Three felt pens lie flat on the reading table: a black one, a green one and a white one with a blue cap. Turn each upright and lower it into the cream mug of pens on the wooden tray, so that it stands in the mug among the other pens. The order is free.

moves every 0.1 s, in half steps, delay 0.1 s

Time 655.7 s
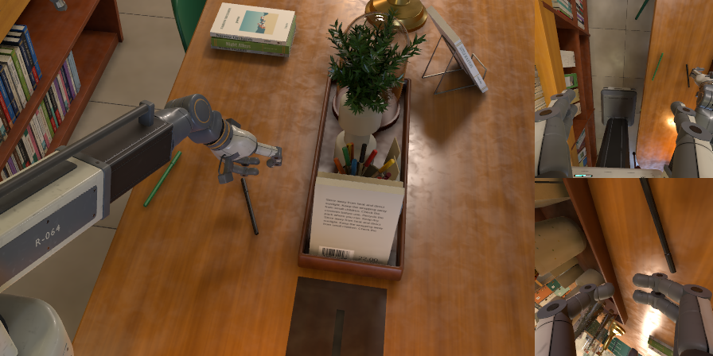C549 R506756477552583522415547521022t500480630i512519631m488518631e461699441 L401665489499600500599501484126t500575645i512426647m488426647e389613469

R465542515470462548500
R467540516470464548500
R472538514473470543500
R478534510476476535500
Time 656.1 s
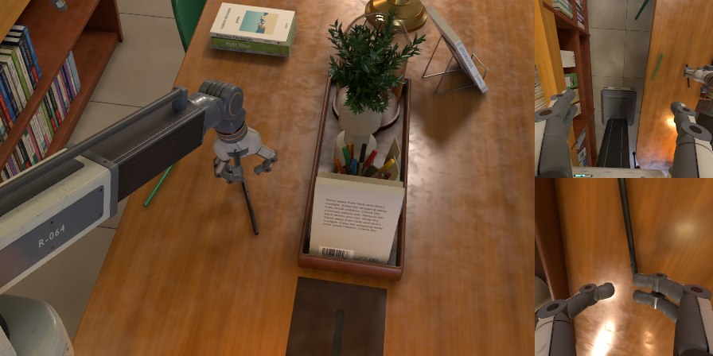C549 R498766480516598511402517489022t500480630i512519631m488518631e473699451 L401665489499600500599501484126t500575645i512426647m488426647e389613469

R484528506481484524500
R490522502490490513500
R494512499496496505500
hold
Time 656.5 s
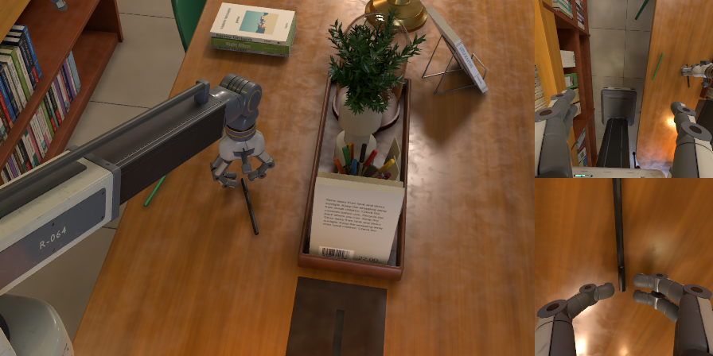C549 R495772481500600500402500478022t500480630i512519631m488518631e481705461 L401665489499600500599501484126t500575645i512426647m488426647e389613469

R499498497
hold
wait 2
R500500500500502500500
R505512502500504500500
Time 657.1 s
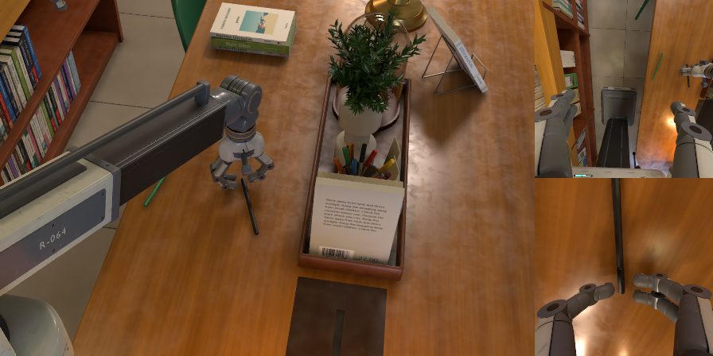C549 R495773481500600500402500478022t500480630i512519631m488518631e481705461 L401665489499600500599501484126t500575645i512426647m488426647e389613469

R507522503503506499500
R504522502
R499514497
R499510497
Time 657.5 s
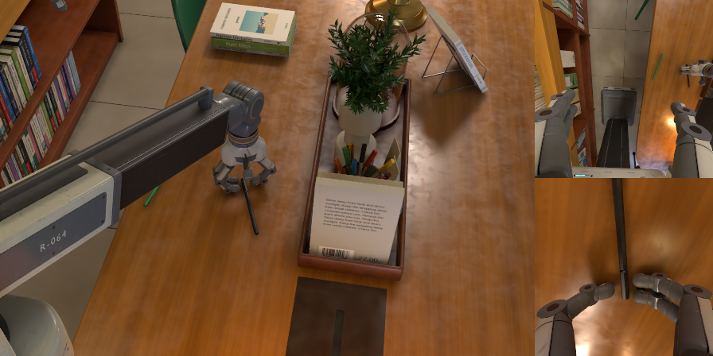C549 R496777482500600501402501481021t500480629i512518630m488518630e482708461 L401665489499600500599501484126t500575645i512426647m488426647e389613469

R499508497t500506500i500495500m500495500
R499504497i500496501
Ri500496501
Rt500503501i500496501m500496501
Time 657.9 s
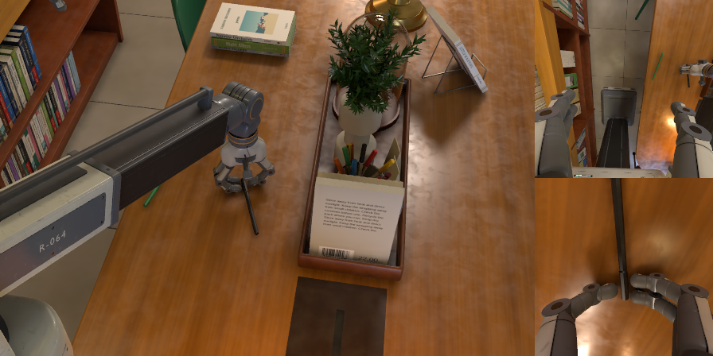C549 R496777482500600501402501481013t500485629i512515630m488515630e482708461 L401665489499600500599501484126t500575645i512426647m488426647e389613469

Ri500496501m500496501
Rt500503501i500496501m500496501
Rt500503500i500496500m500495500
R499504497t500499500i500495500m500500501
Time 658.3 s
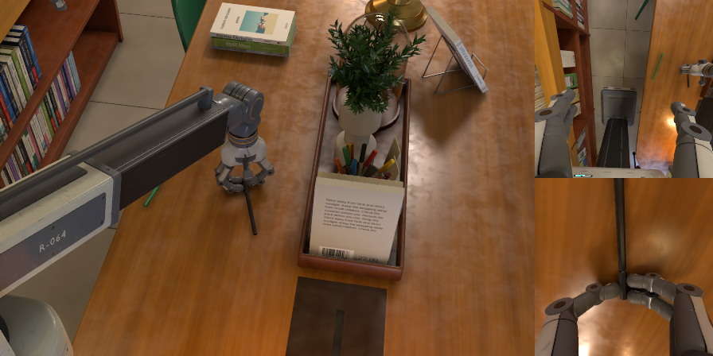C549 R496777482500600501402501481006t500488630i512511630m488510631e482708461 L401665489499600500599501484126t500575645i512426647m488426647e389613469

Rt500501498i500499499m500498499
R499502497t500505497i500497498m500496498
Rt500509495i500495497m500494497
R501502498m500494497
